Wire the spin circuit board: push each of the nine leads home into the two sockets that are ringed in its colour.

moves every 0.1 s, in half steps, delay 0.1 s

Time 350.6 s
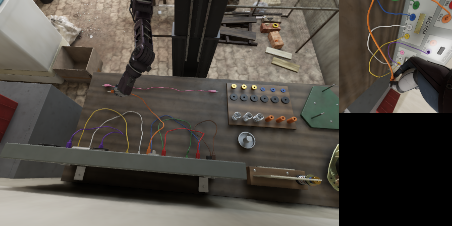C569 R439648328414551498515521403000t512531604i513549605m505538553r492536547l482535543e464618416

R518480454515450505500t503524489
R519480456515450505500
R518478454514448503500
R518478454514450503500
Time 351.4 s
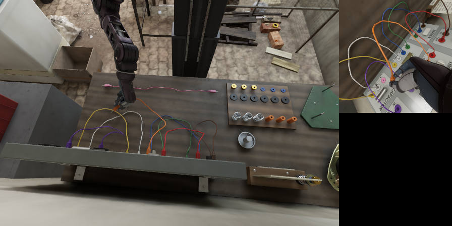C569 R448639305431551448572542445000t512531604i513549605m505538553r492536547l482535543e432602399

R522470429514448503500
R522466417514452503500
R519468412513458502500
R518472410510464502500
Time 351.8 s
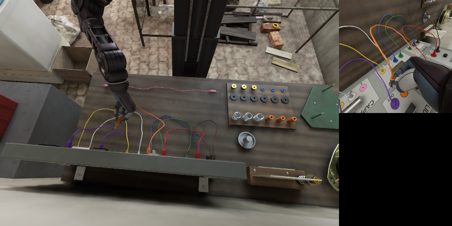C569 R452632288451555433585548478000t512531604i513549605m505538553r492536547l482535543e426592380

R512482421507472502500
R507490439506482500500
R502494460503490500500
R501498477t504520491i504480491l500500499
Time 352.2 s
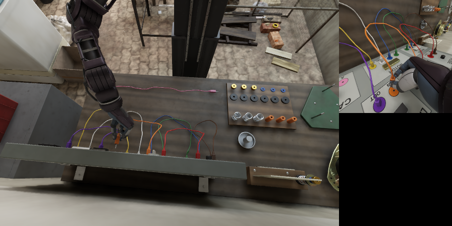C569 R454630274461558429586550493000t512531604i513549605m505538553r492536547l482535543e429590367

R502498490t503513495i502487495
Rt503510496i502489496
hold
Ri502489496
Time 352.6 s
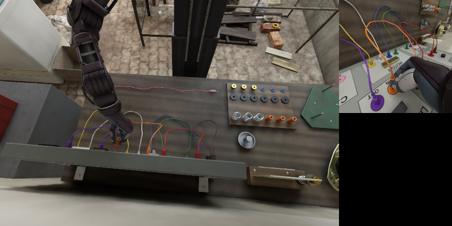C569 R454630273461558428586550493001t513530604i513550605m505538553r492537547l481535542e430590366

R501500501t501511496
hold
hold
hold
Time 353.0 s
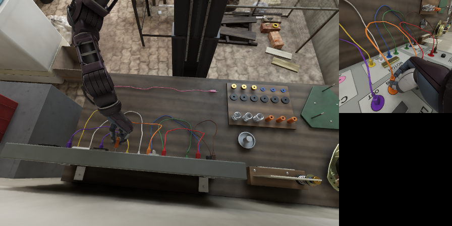C569 R454630273461558428586550493001t513530604i513550605m505538553r492537547l481535542e430591366

R503498503
hold
hold
hold
R500500494503496500500
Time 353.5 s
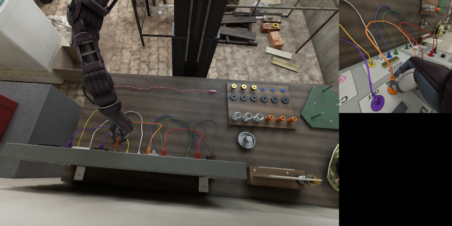C569 R454630273461558428586550493001t513530604i513550605m505538553r492537547l481535542e430590366

R500500489503492500500
R500498489
R500498489500496500500
R500498489500498500500
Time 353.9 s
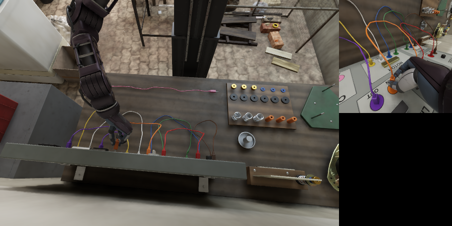C569 R453630271464559428587550497001t513530604i513550605m505538553r492537547l481535542e430590363

R500500489
R502498487
R502498487t500513496i502488496
R502498490t500515495i502485495
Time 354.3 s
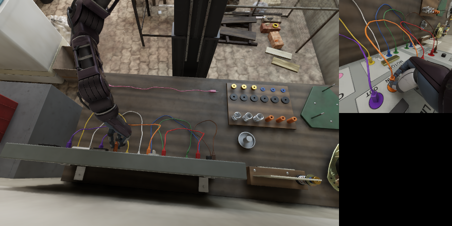C569 R453630268464559428587550498001t514531604i514550605m505538553r492537547l481535542e432590361

Rt501517493i503483493
Rt501519492i503480491
Rt501521491i503478489
Rt501523490i501476488
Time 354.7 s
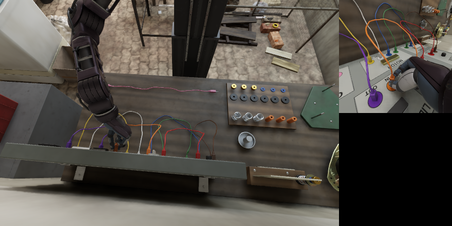C569 R453630268464559428587550498000t514532604i517550606m505538553r492537547l481535542e432590361

hold
Rt502523489
hold
hold
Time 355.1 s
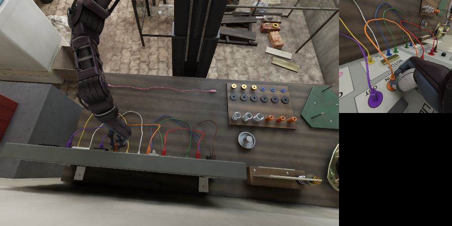C569 R453630268464559428587550498000t513532604i515549605m505538553r492537547l481535542e432590361

R503500500t502518493i502482492
R503498503t500506498i500493498
R502500509500502500500t500499500i500501500
R504502513499504501500t500497500i500503500
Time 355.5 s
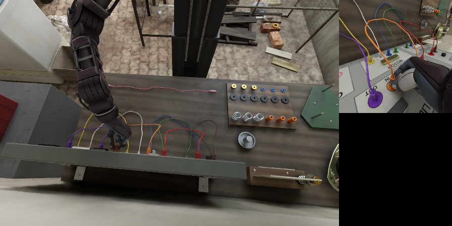C569 R453630268464559428587550497001t513531604i514550606m505538553r492537547l481535542e431590362

R505504523499506501500
R504502531499506501500
R505502523500504500500
R502500509500502500500t500498500i499500500m500499503r500500501l500500501
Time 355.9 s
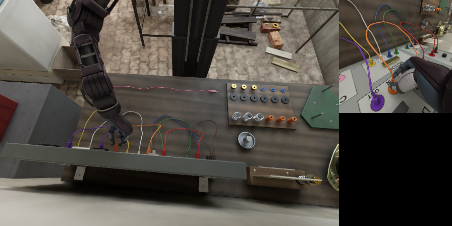C569 R453631273461558429586550493004t513528604i515553606m505538553r492537547l481535542e430590366

Rm500499506r500498505l501498504
Ri499500500m500498506r500499503l500499503
Ri499500500r500498505l501498505
Rt500499501m500499503r500500503
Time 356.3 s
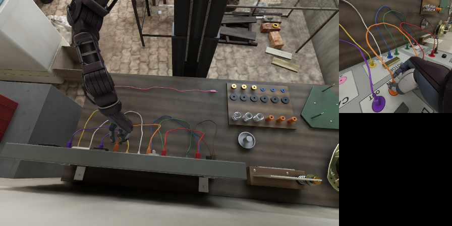C569 R453631273461558429586550493005t513527604i514553606m505536558r492535551l482534545e430590366

Rt500504501i500495500m500501504r500499505l501499504
R501500499t500504500i500494500
Rt500506500i500494500r500499502
Rt500506500i501494500
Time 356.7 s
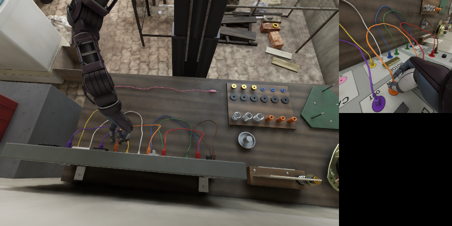C569 R453631273460558429586550493001t513529605i513549606m505536562r492534556l482532550e430591366

R503498500t500505500i501494499
Ri501497499
R502498496t500507497i501491497m500500499r500500499
R503496492t501510496i502489496m500500497r500500497l500500498
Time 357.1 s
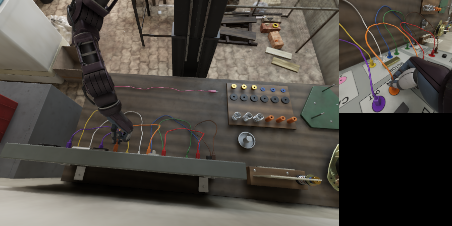C569 R453631273461558429586550493000t513532605i514547606m505537562r492534556l482532550e430591366

R503494489
R504496483m500500497l501500498
R501496480m500500497r500500498l501500498
R502496482r500500498
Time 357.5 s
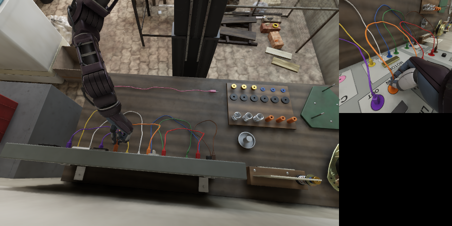C569 R453630272460558429586550493000t515533604i515544606m505537559r492534553l483532548e431590364

R502496482
R502500482i500491497m500500497r500500498l500500498
R501500480
R500498479
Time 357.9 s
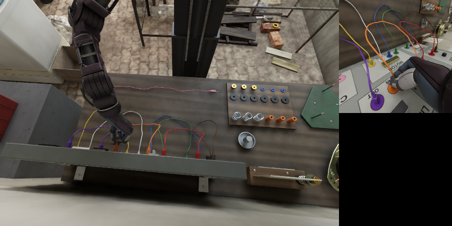C569 R454630272460559429586550493000t515533604i515544605m505537556r492533551l483533546e431591363

R497496479
Rm500501499r500501499l500501499
hold
hold
R500498492t498508498
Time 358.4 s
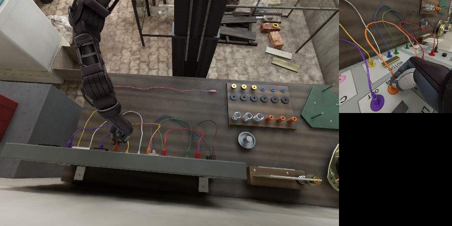C569 R454630271461559430586550494000t515533604i515543605m505538554r492534549l482533544e431591363

R503498503t498503499i500498499m500499503r500500501l500500501
R503500506t498496500i499506500m500500505r500500504l500499504
R503500506t498493500i498509500m500500505r500500503
R503500506t498493500i498510500m500500505
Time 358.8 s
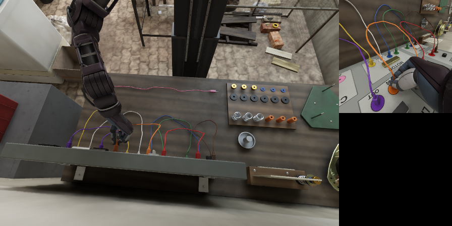C569 R454630272461558429586550493000t514530605i514548605m505537558r492534552l482533547e430590365

R502500509i499506500m500499503r500500502
Rm500499503l500500502
R500500503
Rr499500502
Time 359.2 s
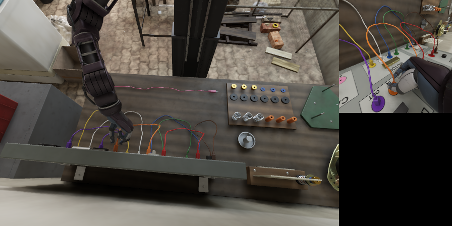C569 R453631273461558429586550493007t513525605i513553605m505536562r492534554l482532549e430590366

hold
Rt500506500i500495500r500500501
R504494499
R504492499t500506500i501495500
R504494499t500506500i501494500
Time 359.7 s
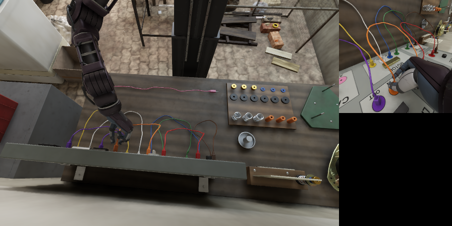C569 R453630273461558429586550493001t513530605i513549606m505536563r492534555l482533550e430590366

Rt500505500i501495500
Rt500505500i500498500
Rt501507498i501493498m500500499
R500500497t501510497i502489497m500500497r500500497l501500498
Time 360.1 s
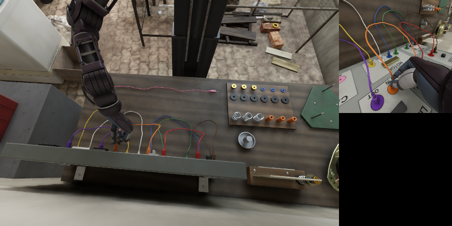C569 R454630273461558429586550493000t513533606i514548606m505536563r492534555l482533550e430590365

R502502496
R502502493t500510496i501489496m500500497
R502500490t500511496i501488496m500500497r500500498l500500498
Rr500500498
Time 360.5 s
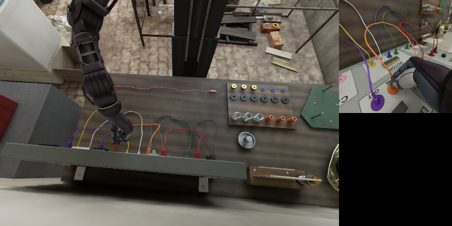C569 R453630272461558429586550493000t513533605i514546606m505536559r492534553l483533548e430590365

Rm500500497r500500498l500500498
hold
R500500492m500500498r500500498l500501498
hold
Rt500514496i501487495m500501498r499501498
R502500490t500516495i502485494l500501499
